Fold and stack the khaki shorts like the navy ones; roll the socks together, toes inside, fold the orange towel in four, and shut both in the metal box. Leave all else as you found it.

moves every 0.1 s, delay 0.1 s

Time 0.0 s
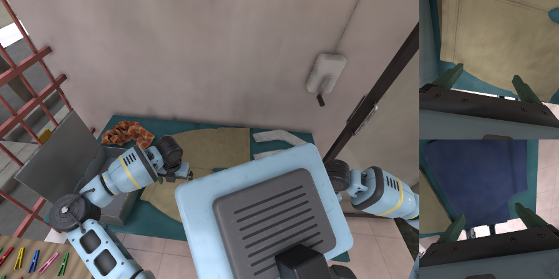C548 R593680336500600500599500486110e658635298 L467684360500600499599500487110e410639310

hold
E510490
E535466
E568434
E594408
E605398
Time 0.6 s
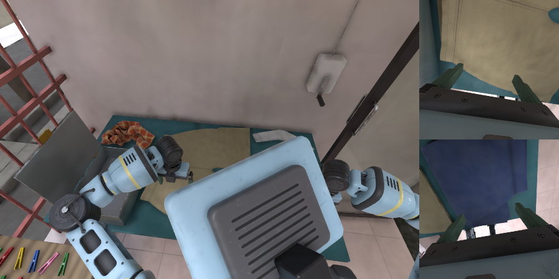C548 R593680336500600500599500486110e658635298 L467684360500600499599500487110e410639310

E595408
E566436
hold
hold
hold
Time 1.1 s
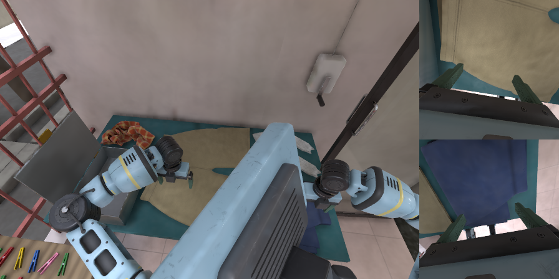C548 R593680336500600500599500486110e658635298 L467684360500600499599500487110e410639310

hold
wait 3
E511500
E535500
E558500
E565500
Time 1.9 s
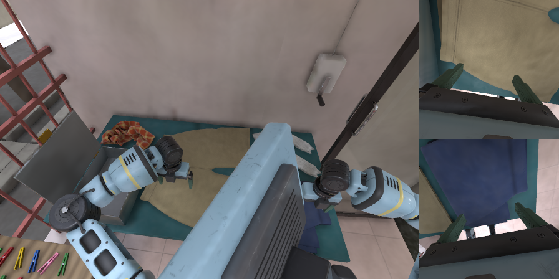C548 R593680336500600500599500486110e658635298 L467684360500600499599500487110e410639310

E550500
hold
hold
hold
hold
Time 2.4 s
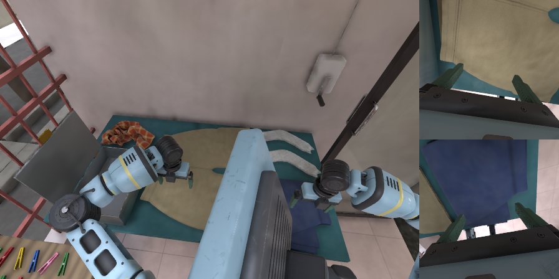C548 R593680336500600500599500486110e658635298 L467684360500600499599500487110e410639310

hold
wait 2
E491501
E473502
E447504
E420506
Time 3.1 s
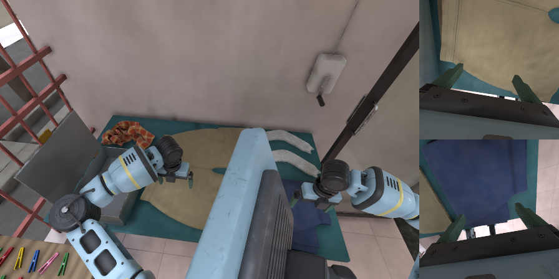C548 R593680336500600500599500486110e658635298 L467684360500600499599500487110e410639310

E394508
E371509
E351510
E338511
E330512
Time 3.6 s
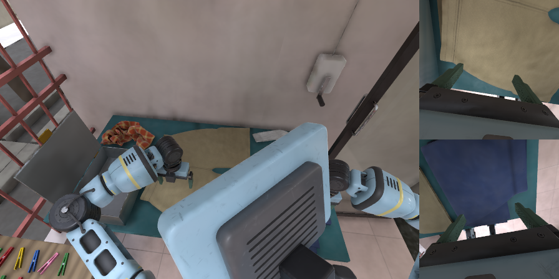C548 R593680336500600500599500486110e658635298 L467684360500600499599500487110e410639310

E329512
E332512
E342512
E356511
E376509
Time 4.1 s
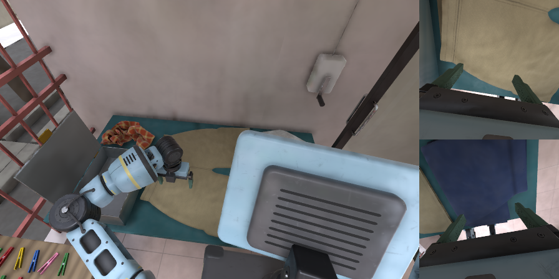C548 R593680336500600500599500486110e658635298 L467684360500600499599500487110e410639310

E400507
E428505
E457503
hold
hold
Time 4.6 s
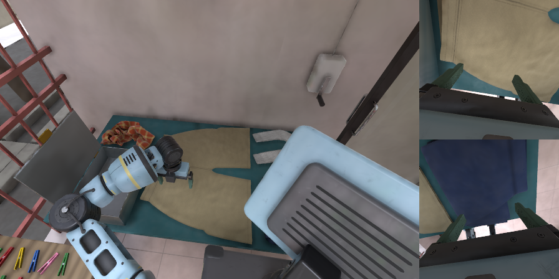C548 R593680336500600500599500486110e658635298 L467684360500600499599500487110e410639310

hold
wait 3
E502500
E515503
E543510
E577518
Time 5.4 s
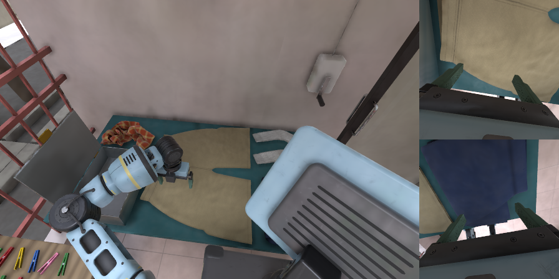C548 R593680336500600500599500486110e658635298 L467684360500600499599500487110e410639310

E606525
E624529
E626530
E613526
E584520
